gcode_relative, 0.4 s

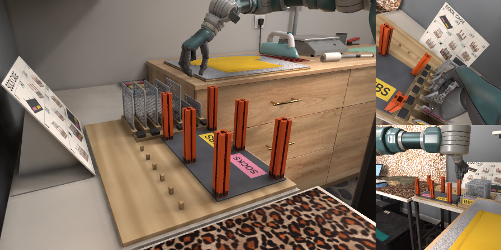R 511 -387 210, 1 1 -100, 99 -13 1, 24, tips 16 27 124, 24 66 126, 6 66 125, -10 41 59, -22 40 54. Base. Camera 1011 380 401, -48 -79 -39, -85 52 -1

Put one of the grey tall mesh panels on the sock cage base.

G91 G1 X26.0 Y-76.2 Z-5.8 A-0.4 B-0.6 C-1.0 S23.8
M100 (ring) 0.1 0.2 0.7
M100 (little) 0.4 -0.9 4.4
